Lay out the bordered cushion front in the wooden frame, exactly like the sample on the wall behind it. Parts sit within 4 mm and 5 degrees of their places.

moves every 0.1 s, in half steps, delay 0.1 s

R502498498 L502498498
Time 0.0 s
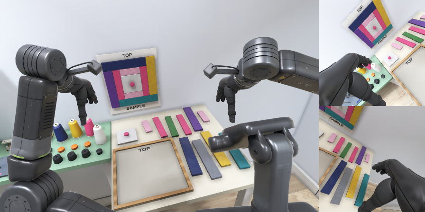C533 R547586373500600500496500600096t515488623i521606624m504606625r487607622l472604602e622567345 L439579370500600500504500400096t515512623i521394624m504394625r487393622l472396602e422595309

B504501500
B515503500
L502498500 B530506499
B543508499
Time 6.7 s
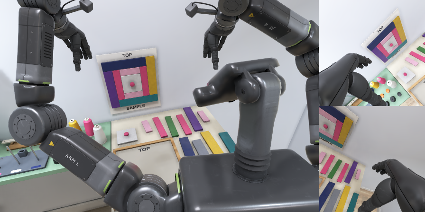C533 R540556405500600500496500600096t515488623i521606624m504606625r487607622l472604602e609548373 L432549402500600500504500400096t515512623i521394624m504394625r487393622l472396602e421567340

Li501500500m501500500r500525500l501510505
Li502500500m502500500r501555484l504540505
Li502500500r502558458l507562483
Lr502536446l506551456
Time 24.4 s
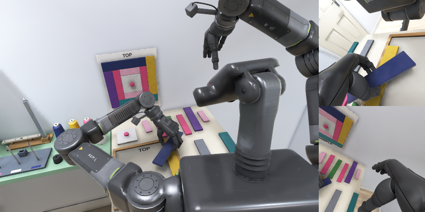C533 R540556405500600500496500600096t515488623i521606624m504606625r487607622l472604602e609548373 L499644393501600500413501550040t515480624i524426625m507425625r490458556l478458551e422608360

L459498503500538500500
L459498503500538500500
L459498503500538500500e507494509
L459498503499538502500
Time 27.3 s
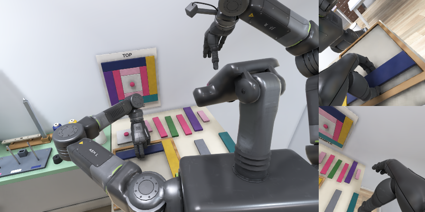C533 R540556404500600500496500600096t515488623i521606624m504606625r487607622l472604602e609548373 L467654396501600500477500597040t515480624i524426625m506426625r490457556l478458551e421601359

L503498499502500501500t501494499i500503499m500503499
L503496499504500501500t499500500i500501500m501500500
L501496496t500501500i500499500m500499500
L501496496506500500500t500501500i500498500m500498500
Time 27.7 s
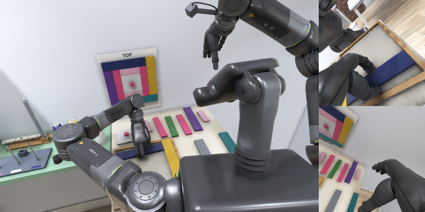C533 R540556405500600500496500600096t515488623i521606624m504606625r487607622l472604602e609548373 L467654396501600501477499597041t516482624i524425625m506425625r490457556l478458551e421601359

L501494496512500502500t500502500i500497500m499498500
L503492497517500506500t500502500i500497500m500497500
L504492495519502507500t500503500i500496500
L503492497521502507500i500498500r500501502l500501501
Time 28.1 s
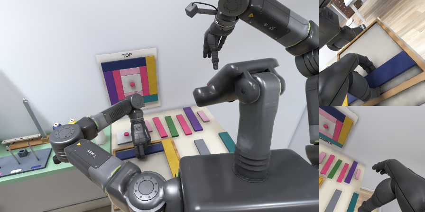C533 R540556405500600500496500600096t515488623i521606624m504606625r487607622l472604602e609548373 L467654396499600508477492597046t515484624i524422625m506423625r490457556l478458551e420601357

L500492506515500505500r501503503l500500503
L499494516508500503500r500502506l500501503
L496496524
L496498524l500501502
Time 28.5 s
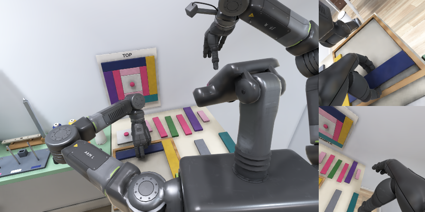C533 R540556404500600500496500600096t515488623i521606624m504606625r487607622l472604602e609548373 L467653398496598518478481596050t515486624i524420625m506421625r490460559l478459553e419600356

L499498516r500500502
L501498504l501500502
hold
Li499502500l501500501
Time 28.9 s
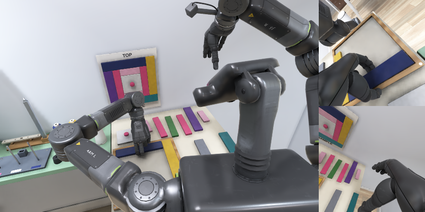C533 R540556404500600500496500600096t515488623i521606624m504606625r487607622l472604602e609548373 L466653401496598518479481596051t515486624i524419625m506419625r490460563l478460556e420600358

Ll500501501
L504498495t500502500i499501500m500501500r500500501l500501502
L504496489r500500502l500501502
L505484485e496488492
L505460485496500499500m500499500l501500501
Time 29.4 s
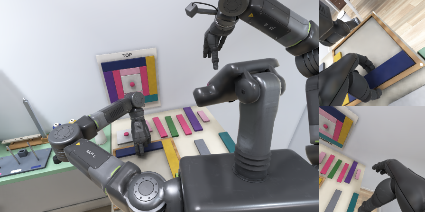C533 R540556405500600500496500600096t515488623i521606624m504606625r487607622l472604602e609548373 L466653400496598518479481596052t515487624i523420625m506420625r490460564l478461558e420600357

L514454496494494498500i501499500r500500501
L528470516494482498500
L543490534496472501500l500500501
L554496544496464499500
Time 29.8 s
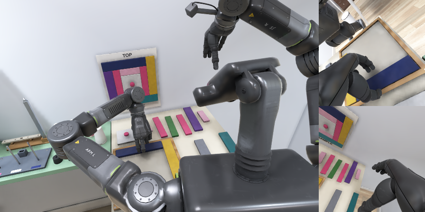C533 R540556404500600500496500600096t515488623i521606624m504606625r487607622l472604602e609548373 L469646400496599515473484595053t515487624i524419625m506419625r490460566l479461559e421597358

L559498548496460499500
L561496549497460497500e540494544
L561496549497460497500
L561494549499460497500
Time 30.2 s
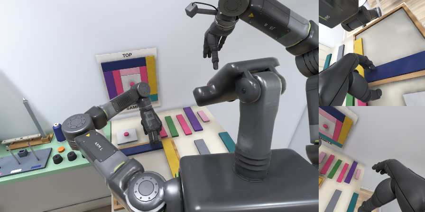C533 R540557405500600500496500600096t515488623i521606624m504606625r487607622l472604602e609548373 L480646410493599510449488585053t515487624i524419625m506419625r490460566l479461560e428597367

L561498549497460497500
L559498548497460497500
L559496548499460497500
L559496548499460497500e539494528
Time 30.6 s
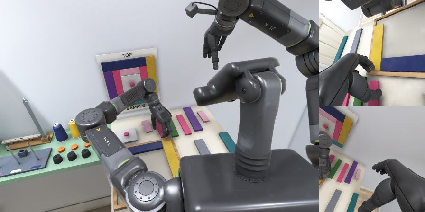C533 R540556405500600500496500600096t515488623i521606624m504606625r487607622l472604602e609548373 L492646420493600506427491568053t515487624i524419625m506419625r490460566l479461560e436597374

L559496548499460496500
L559496548499460496500
L559496548499460496500
L559496548499460496500
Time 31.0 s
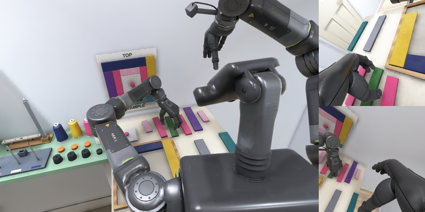C533 R540556405500600500496500600096t515488623i521606624m504606625r487607622l472604602e609548373 L504646430494600502411494545053t515487624i524419625m506419625r490460566l479461560e444597380

L561496549499458496500
L560496546501460496500
L559498548501460496500e540494518
L558498548501460496500
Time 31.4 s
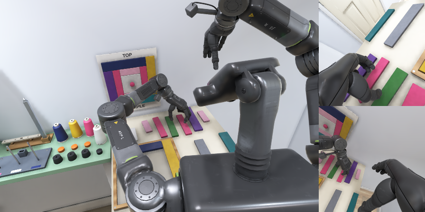C533 R540556405500600500496500600096t515488623i521606624m504606625r487607622l472604602e609548373 L516645440496600500402497518053t515487624i524419625m506419625r490460566l479461560e452597384

L563500551501460496500
L568508553501464496500
L563518549503472497500
L547524535503482499500
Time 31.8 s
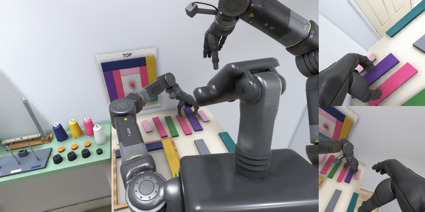C533 R540556404501600500496500600096t515488623i521606624m504606625r487607622l472604602e609548373 L529646451499600499400499491053t515487624i524419625m506419625r490460566l479461560e462597388

L525520519
L511510506
hold
hold
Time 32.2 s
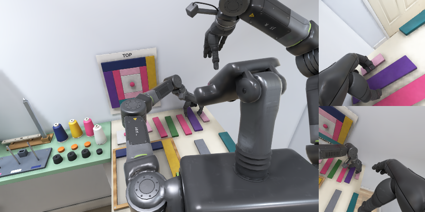C533 R541556405500600500496500600096t515488623i521606624m504606625r487607622l472604602e609548373 L535650456500600500402500483053t515487624i524419625m506419625r490460566l479461560e469600390

hold
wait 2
L499498497
L497496497500498500500
hold
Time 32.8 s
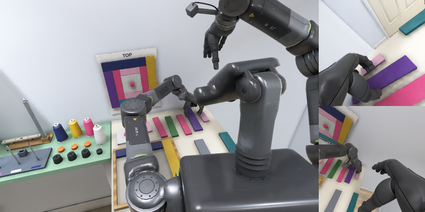C533 R541556405500600500496500600096t515488623i521606624m504606625r487607622l472604602e609548373 L535650456500600500401500483053t515487624i524419625m506419625r490460566l479461560e469600390

L499496497500500500500
hold
hold
L501510496
L501522496e504508501
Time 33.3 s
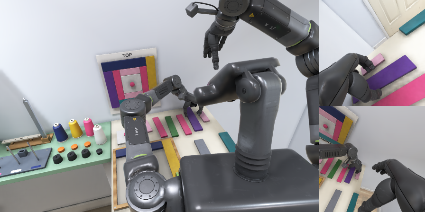C533 R541556405500600500496500600096t515488623i521606624m504606625r487607622l472604602e609548373 L535650456500600500402500482053t515487624i524419625m506419625r490460566l479461560e468600390

L501530498
L501524498
L501514498
hold
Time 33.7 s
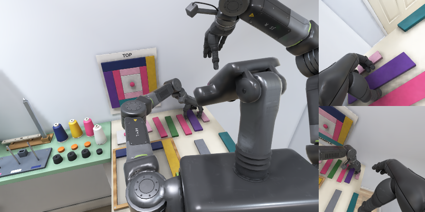C533 R541556405500600500496500600096t515488623i521606624m504606625r487607622l472604602e609548373 L535655456500600500402500483053t515487624i524419625m506419625r490460566l479461560e469602390

hold
hold
Lt500494500i500506500m500506500
Lt500489500i500511500m500511500
Lt500488500i500512500m500512500
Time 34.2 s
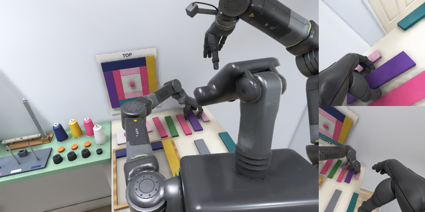C533 R541556405500600500496500600096t515488623i521606624m504606625r487607622l472604602e609548373 L535656456500600500402500483047t515485624i524422625m506422625r490460566l479461560e469602390

Lt500499500i499500500m500500499
Lt500495499i499500499m500500499r500500499l500500499
Lt501490498i499502499m500502499r500500497l500500497
L499482496t501489498i500505499m500504499l501500497
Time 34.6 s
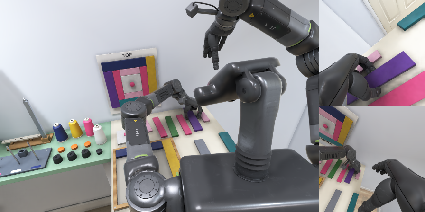C533 R541556405500600500496500600096t515488623i521606624m504606625r487607622l472604602e609548373 L535656456500600500402500483042t515482625i524425625m506425625r490460566l479461559e469602390

L498454495t501488498i500507499m500507499r500500497
L493438489r500500497l501499498
L486448480t500489498i499507499l501500498
L475468468r500500497l500500498e455474482
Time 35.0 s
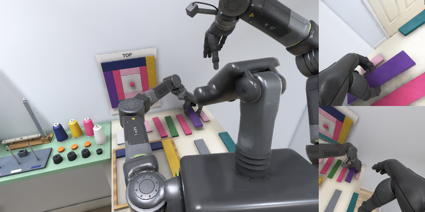C533 R541556405500600500496500600096t515488623i521606624m504606625r487607622l472604602e609548373 L534648455500600500402500483040t515481624i524426625m507426625r490460562l479460556e467599390

L464480456500498500500l500500498
L449486440r500499497l500500498
L436492423
L427496411r500499498l500499498
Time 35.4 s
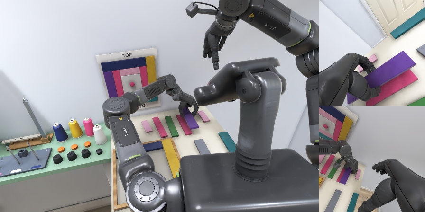C533 R541556405500600500496500600096t515488623i521606624m504606625r487607622l472604602e609548373 L526645445500600500402500482040t515481624i524426625m507426625r490460559l479460553e455594385

L426496409e400492434
L424498408498498499500e407492427
L424498408t501488498r500499499l500499499
L425498411
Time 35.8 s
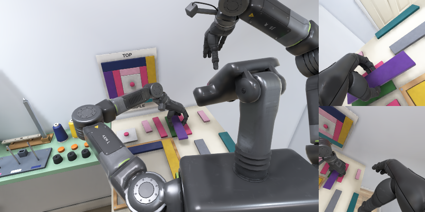C533 R540556404500600500496500600096t515488623i521606624m504606625r487607622l472604602e609548373 L510644427500600500402500481040t515481624i524426625m507426625r490459557l478459552e434592372

L423498410
L425496411499498502500m499506498r499499499
L426496409e439510402
L428498409e446514399
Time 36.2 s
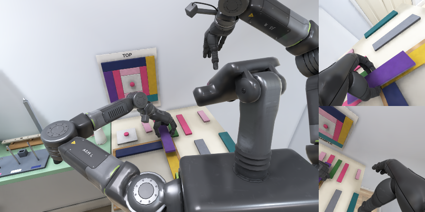C533 R540556405500600500496500600096t515488623i521606624m504606625r487607622l472604602e609548373 L495644409500600500402500480040t515481624i524426625m506426625r490458556l478458551e418595354

L425498411e454520395
L423498410
L423498410498498499500
L426498409
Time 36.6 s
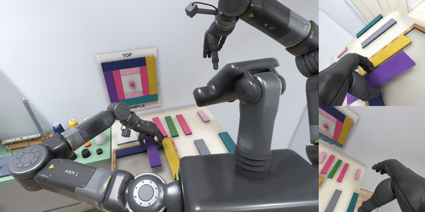C533 R540556404500600500496500600096t515488623i521606624m504606625r487607622l472604602e609548373 L480644391500600501402500479040t515481624i524426625m506426625r490458556l478458551e408598332

L426498409
L427502411499500502500
L428508416
L440516430e513534403
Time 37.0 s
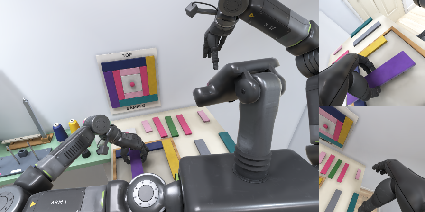C533 R540556404500600500496500600096t515488623i521606624m504606625r487607622l472604602e609548373 L465645373500600501402500478040t515481624i524426625m506426625r490458556l478458551e405606306

L461522453e512524436
L479520474e507514467
Le503504486
hold
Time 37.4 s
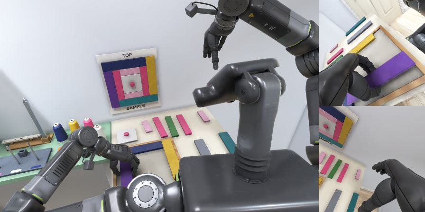C533 R540556404500600500496500600096t515488623i521606624m504606625r487607622l472604602e609548373 L457649364500600500402500478040t515481624i524426625m506426625r490458556l478458551e408611291

hold
hold
hold
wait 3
L502498501
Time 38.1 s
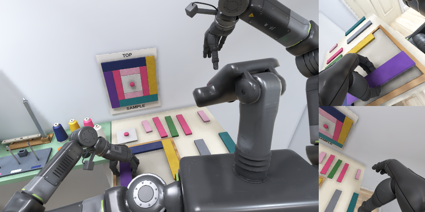C533 R540556404500600500496500600096t515488623i521606624m504606625r487607622l472604602e609548373 L457649364500600500402500478040t515481624i524426625m506426625r490458556l478458551e408611291

hold
hold
hold
L501502496
L501508496500502500500
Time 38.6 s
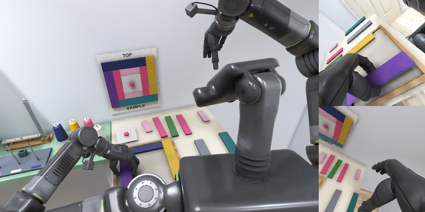C533 R540556404500600500496500600096t515488623i521606624m504606625r487607622l472604602e609548373 L457649365500600500402500478040t515481624i524426625m506426625r490458556l478458551e408611291

L501510496
L503510499
L502510501
L501510503
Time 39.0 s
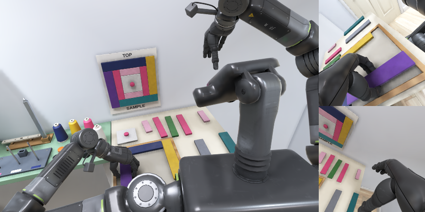C533 R540556404500600500496500600096t515488623i521606624m504606625r487607622l472604602e609548373 L457652364500600500402500479040t515481624i524426625m506426625r490458556l478458551e408611291

L501510503
L500510500
L501506498
hold
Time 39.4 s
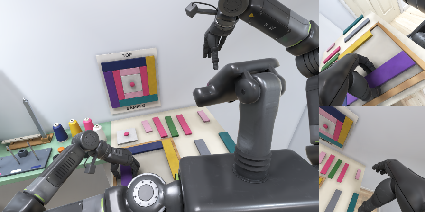C533 R540556404500600500496500600096t515488623i521606624m504606625r487607622l472604602e609548373 L457654365500600500402500479040t515481624i524426625m506426625r490458556l478458551e408611291

L503498499
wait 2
L503498499499500502500t500494499i500503499m500503499
Lt500499500i500500501m500500501
L503496499501500504500t500501500i500499500m500499500
L503496499500500506500t500501500i500498500m500498500
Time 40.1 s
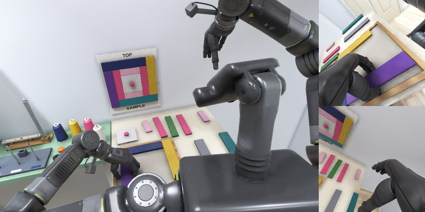C533 R540556404500600500496500600096t515488623i521606624m504606625r487607622l472604602e609548373 L457654365499600500402499479041t515482624i524426625m506426625r490458556l478458551e408611291

L504494499498500512500t500502500i500497500m500498500
L504492499497500516500t500502500i500497500m500497500
L504492499495498520500t500503500i500497500m500497500r500500501
L503492499495498521500t500502500r500502503l500501501
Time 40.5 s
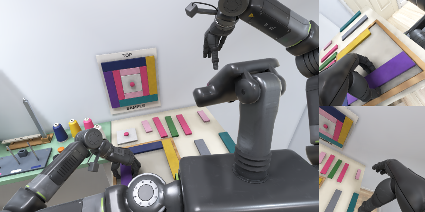C533 R540556404501600500496500600096t515488623i521606624m504606625r487607622l472604602e609548373 L457654365492600499403492479046t515484624i524423626m506423625r490458556l478458551e407610293

L495492496497498516500t500501500r500502506l501502505
L483494494m500499500r500501504l500501504
L475498491499500502500l500501503
L477498492r500500502l500500502
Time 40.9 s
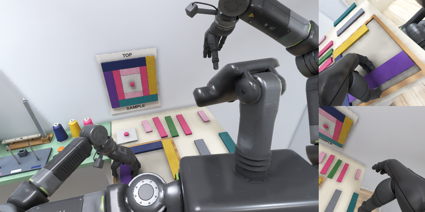C533 R541556405500600500496500600096t515488623i521606624m504606625r487607622l472604602e609548373 L455653364482598496404481478050t515486624i524421625m506421625r490460561l478460555e407609296

L487498495
Lr500500502l501500502
L501498498r500500502
Lr500500502
